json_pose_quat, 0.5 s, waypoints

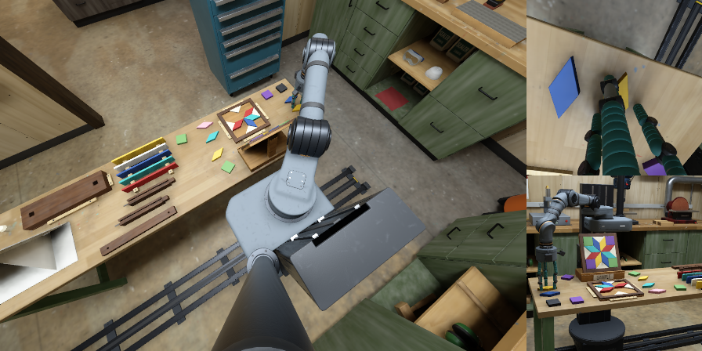R 522 -439 22, 0 1 -100, -47 -88 0, 60. Base. Camera -12 139 839, 31 -19 -93, -52 -85 0
{"arm": {"position": [0.522, -0.439, 0.022], "rotation": [0.002, -0.970, 0.244, 0.001], "gripper": 0.060}, "base": [0.000, 0.000, 0.000]}

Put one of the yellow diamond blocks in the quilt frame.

{"arm": {"position": [0.523, -0.439, 0.023], "rotation": [0.001, -0.968, 0.251, -0.001], "gripper": 0.039}}
